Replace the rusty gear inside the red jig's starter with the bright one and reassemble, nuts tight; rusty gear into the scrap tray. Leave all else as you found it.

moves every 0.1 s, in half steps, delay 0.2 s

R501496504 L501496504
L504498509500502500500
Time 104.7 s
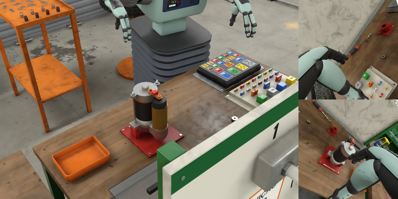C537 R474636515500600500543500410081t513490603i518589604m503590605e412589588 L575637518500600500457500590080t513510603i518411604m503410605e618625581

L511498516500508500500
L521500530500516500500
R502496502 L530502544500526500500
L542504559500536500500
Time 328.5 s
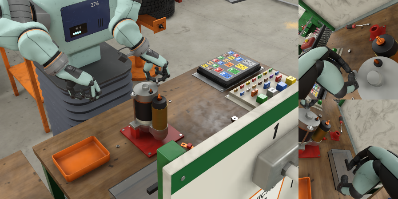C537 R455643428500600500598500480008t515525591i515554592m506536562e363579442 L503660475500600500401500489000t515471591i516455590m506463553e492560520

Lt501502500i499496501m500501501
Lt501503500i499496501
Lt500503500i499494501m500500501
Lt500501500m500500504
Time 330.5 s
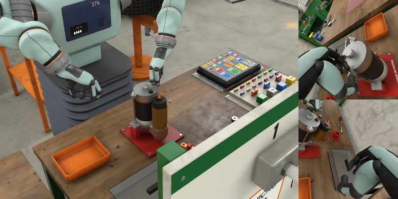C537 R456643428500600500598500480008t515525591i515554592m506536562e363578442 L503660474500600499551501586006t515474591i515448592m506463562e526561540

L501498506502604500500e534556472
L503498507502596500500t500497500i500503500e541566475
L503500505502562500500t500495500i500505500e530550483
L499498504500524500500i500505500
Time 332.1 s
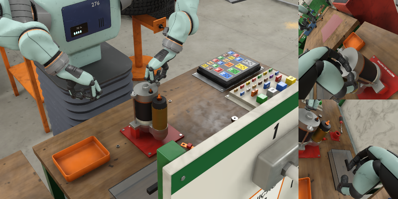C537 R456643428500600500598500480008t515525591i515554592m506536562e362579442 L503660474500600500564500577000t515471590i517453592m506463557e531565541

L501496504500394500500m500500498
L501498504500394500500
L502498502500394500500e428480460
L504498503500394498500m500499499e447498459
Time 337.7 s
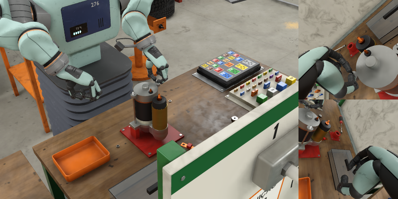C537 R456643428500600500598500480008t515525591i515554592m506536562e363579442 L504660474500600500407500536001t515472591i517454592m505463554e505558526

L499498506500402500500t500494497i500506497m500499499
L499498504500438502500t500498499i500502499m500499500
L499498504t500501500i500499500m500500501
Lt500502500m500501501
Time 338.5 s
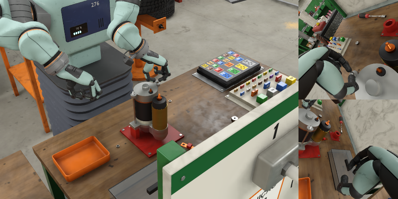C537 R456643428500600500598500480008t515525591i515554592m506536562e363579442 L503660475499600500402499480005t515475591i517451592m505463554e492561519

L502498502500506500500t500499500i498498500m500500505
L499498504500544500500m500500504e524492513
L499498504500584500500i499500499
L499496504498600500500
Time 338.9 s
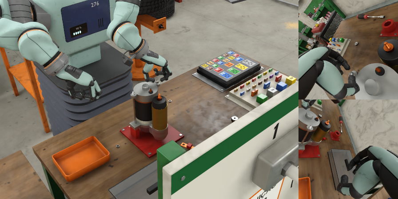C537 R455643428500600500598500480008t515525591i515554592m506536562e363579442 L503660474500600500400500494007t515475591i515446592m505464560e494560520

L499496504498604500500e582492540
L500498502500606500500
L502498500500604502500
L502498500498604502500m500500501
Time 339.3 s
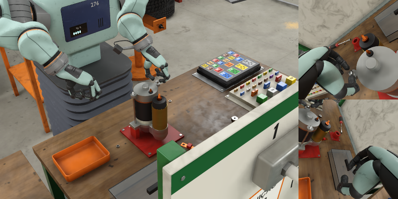C537 R455643428501600500598499480008t515525591i515554592m506536562e363578442 L503660474500600501425500566007t515475591i515446591m505464562e511558529

L502498502498604500500e596532561
L502498502498604500500
L502496502500604502500
L502496500500606502500
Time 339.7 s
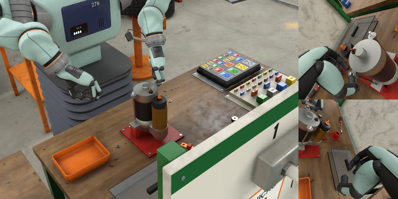C537 R456643428500600500598500480008t515525591i515554592m506536562e363579442 L503660474500600500494500600007t515475591i515446591m505464562e531564541

L501494496498606502500e446474465
L499494496498604500500
L500498502500604500500e504530466
L501498504500604502500e539556475
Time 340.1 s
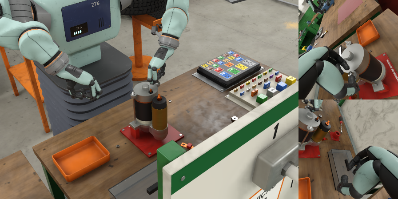C537 R455643428500600500598500480008t515525591i515554592m506536562e363579442 L503660474500600499567500574007t515475591i515446591m505464562e524561537

L505498505502596500500t500498499i500503500e545566476
L503498505502562498500t500496499i501505500e532550484
L499498504500524500500t500496500
Li501505500
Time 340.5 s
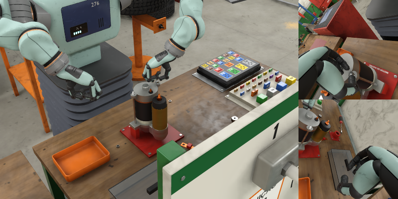C537 R456643428500600500598500480008t515525591i515554592m506536562e363578442 L503660474500600500598500517005t515474590i515448592m505464562e532572533

L495496503i500505500
Lt500498500i500505500
Lt500499500i501505500
L502500502500492500500t500499499i500501499
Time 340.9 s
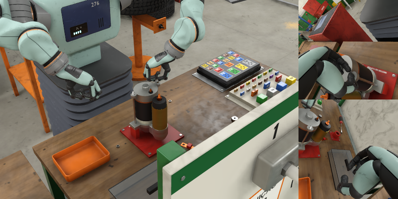C537 R455643428501600500598500480008t515525591i515554592m506536562e362579442 L502660474500600500599501515000t515471591i515453592m505464562e532573533

L502500502500456498500t500497497i500503497m500500498e516494525
L504500503500416498500t500496497m500500497
L504498503500398502500t501495498i501504499
L501496504500394502500i501505499m500500497
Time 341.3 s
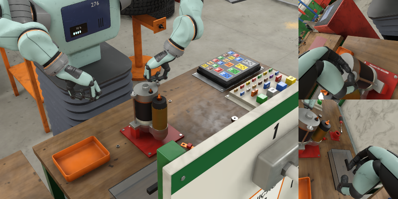C537 R456643428500600500598500480008t515525591i515554592m506536562e363578442 L503660474500600500589500546000t514471590i516454590m505464561e534570538

L499496504500394500500t501494498m500500497
L501498504500394500500t501495498i501506497
L501498504500394500500m500500497
L503498505500394498500
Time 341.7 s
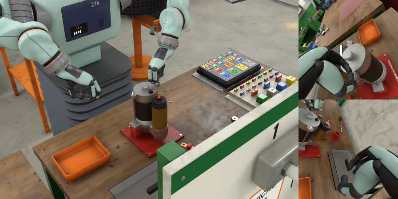C537 R455643428500600500598500480008t515525591i515554592m506536562e363578442 L503660474499600500529500596000t515469590i516455592m505464558e526560541

L503498505500394498500m500500497e432482461
L501498504500394498500i501506497e456502461
L501500506500392500500t501494497e461512458
L501500506502394500500m500499499e436510451
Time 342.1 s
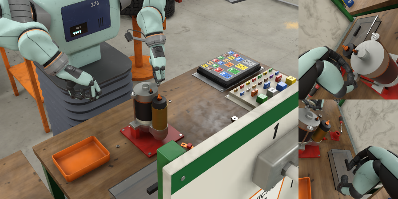C537 R455643428500600500598500480008t515525591i515554592m506536562e363578442 L503659474500600500452500588000t515469590i516456591m505464555e513556533

L499500506502394500500
L499500504500394498500
L499500504500394498500
L497500504500402500500t501495498i500504498m500500499
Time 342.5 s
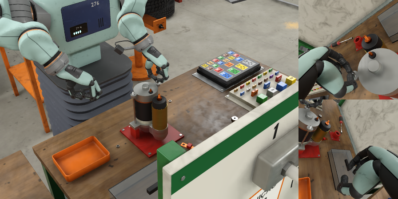C537 R455643428500600500598500480008t515525591i515554592m506536562e363578442 L504659474500600500404500526000t514470590i517456591m505463554e497557524

L498500502500440502500t501498499i500501499m500500499
L500500502500478502500t500501500i500499500m500500501
L500500502t501502500i500498500m500500501
Lt501503500i500497500
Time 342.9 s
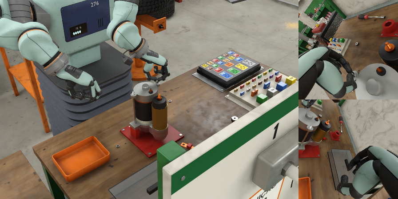C537 R456643428500600500598500480008t515525591i515554592m506536562e363578441 L503659475500600500402499480000t514470590i517456591m505463553e490560519

Li500497500
Lt500504500i500495500m500500501
Li499494500m500501502
Lt500501500m500500505
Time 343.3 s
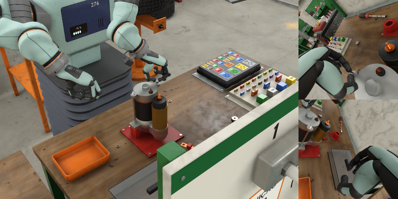C537 R456643428500600500598500480008t515525591i515554592m506536562e363578442 L503660474500600500402500479002t514473590i517453591m505463554e490561519

Li498497500m500500505
Lm500500505
L500498502500496500500m500500504
L500498502500494500500t501497500i500502500m500500503
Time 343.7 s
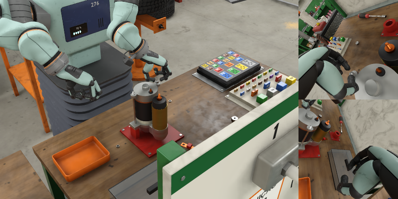C537 R456643428500600500598500480008t515525591i515554592m506536562e363578442 L503660474500600500402500479006t514474590i515448591m505463559e490561519

L501498504500494500500t500495501i500504501
hold
Lt500499500i500505500
Lt500502500i501505500
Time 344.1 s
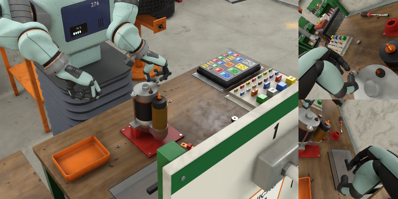C537 R455643428501600500598500480008t515525591i515554592m506536562e363578442 L503660474500600500403500476002t514471591i515450592m505463562e489561519

Lt500502499i501505499
Lt500500499i500501499
Lt500497498i500502498
Lt501494497i501504497m500500497
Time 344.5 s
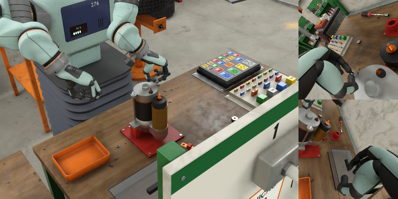C537 R456643428500600500598500480008t515525591i515554592m506536562e363578442 L503660475500600500403500476001t514473591i516454592m505463562e489561519

Lt501495498i501504498
L500496502t501495498
L500494502m500500497
L500492502t501495498i501505497
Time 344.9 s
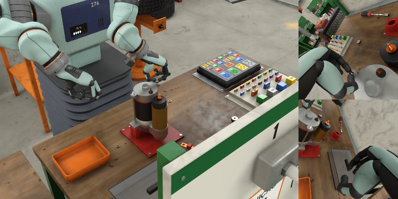C537 R456643428500600500598500480008t515525591i515554592m506536562e363578442 L503660475500600500403500476001t515472590i516453592m505463559e489561519

L500488502t501494498m500500497
L502486502t500495498i500504498m500500497
L501484504i500503499
L501484504t500496499i500503499m500500498
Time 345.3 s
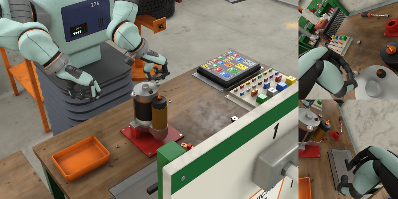C537 R456643428500600500598500480008t515525591i515554592m506536562e363578442 L503658474499600500403500476000t515467589i517457589m505463556e490560519

L501488504t500498502i500500502m500500507
Lt500497502
L500496502t500497501
Lt500499499i500502499
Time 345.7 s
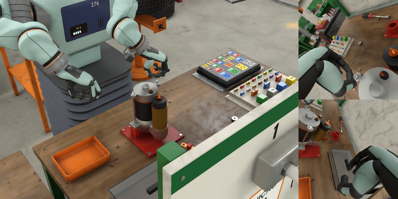C537 R456643428500600500598500480008t515525591i515554592m506536562e363578442 L503656475500600500403500476000t515467591i516457592m505464560e490559520

Lt500498498i500504498m500500499
Lt500499498i500502498m500500499
Lt500503499i499496499m500501500
Lt500506500i499491500m500500501
Lt500507501i499491501
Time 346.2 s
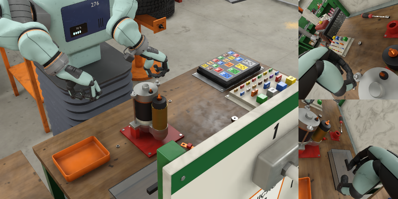C537 R456643428500600500598500480008t515525591i515554592m506536562e363578442 L503656474500600500403500476000t514467590i516457591m505463561e490559520

Lt500505501i499494501
Lt500503500
hold
hold
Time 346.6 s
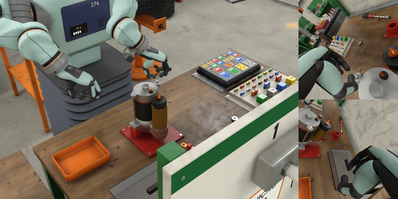C537 R456643428500600500598500480008t515525591i515554592m506536562e363578442 L503656474500600500403500476005t514473590i515448592m505463562e490559520

L501494504500502500500
L501490504500506500500
L500488502500508500500
L500486502498508500500
L499486504498508500500
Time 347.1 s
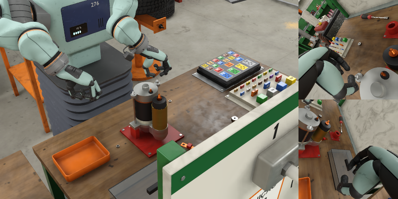C537 R456643428500600500598500480008t515525591i515554592m506536562e363578442 L503655474500600500402500479005t514474590i515448592m505463562e490558521

L501488504500508500500
L502492502500506500500
hold
hold
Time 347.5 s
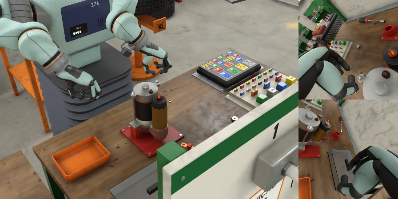C537 R456643428500600500598500480008t515525591i515554592m506536562e363578442 L503653474500600500401500485005t514474590i515448592m505463562e491556523

L499498504500510500500
L499498504500526500500
L500498502500546500500
L502500502500566500500
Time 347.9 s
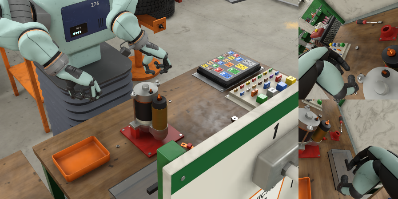C537 R456643428500600500598500480008t515525591i515554592m506536562e363578442 L503653474500600500400500494005t514474590i515448592m505463562e492556524

L501502504500580500500
L499504504500588500500
L500504502498590500500
L500502500498592502500
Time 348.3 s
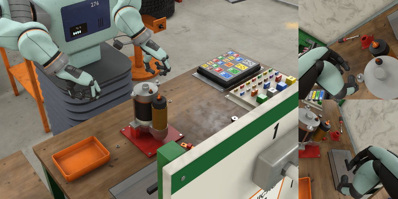C537 R456643428501600500598500480008t515525591i515554592m506536562e363578442 L503654474500600501413500549005t514474590i515448592m505463562e502553530

L500502502500592502500
L502502502500592500500
L502502500498592500500
L502504500498590500500
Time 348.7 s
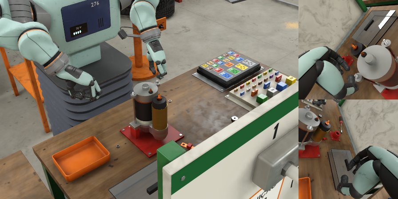C537 R456643428501600500598500480008t515525591i515554592m506536562e363579442 L503655474500600501465499594005t514474590i515448592m505463562e523558540

L500506500500582500500
L500508500500572502500
L500512500500552502500
L498514502500532500500
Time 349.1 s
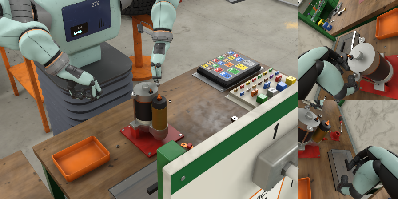C537 R456643428500600500598500480008t515525591i515554592m506536562e363579442 L503657474500600500527500596005t514474590i515448592m505463562e528560543

L500510502500514500500
L502506502t500496500i500503500
Lt500494500i501505500
Li501505500
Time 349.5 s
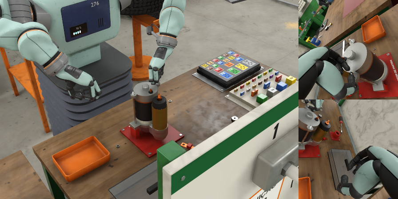C537 R455643428501600500598500480008t515525591i515554592m506536562e363579442 L503660474500600500540500592005t514473590i515448592m505463562e526560540

Li501505500
Lt500501499i500502499
Lt501498498i501504497m500500499
Lt501494496i501507495m500500497
